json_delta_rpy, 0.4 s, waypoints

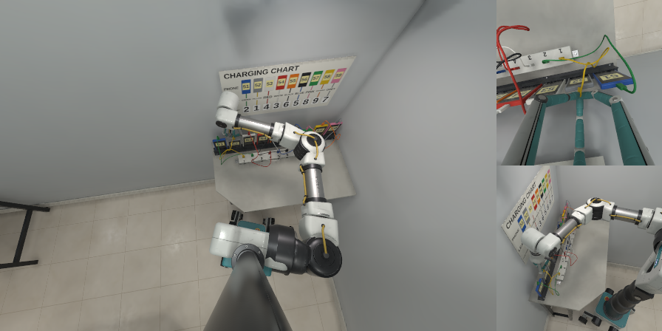R 540 194 174, 7 1 -100, 37 93 4, 0, tips 0 -3 199, 3 4 200, -4 4 199. Base. Camera 36 8 1079, 35 7 -93, 20 -98 0

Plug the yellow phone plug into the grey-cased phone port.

{"arm": {"position": {"x": 0.1, "y": -1.4, "z": -8.9}, "rotation": {"roll": -0.3, "pitch": 0.2, "yaw": 0.0}, "grip": 0.14, "thumb": {"thumb_x": 0.0, "thumb_y": 18.0, "thumb_z": -7.7}, "index": {"index_x": -22.3, "index_y": -15.4, "index_z": -11.6}, "middle": {"middle_x": 20.2, "middle_y": -13.0, "middle_z": -9.9}}, "base": {"forward": -0.1, "left": 0.0, "turn_left": 0.0}}
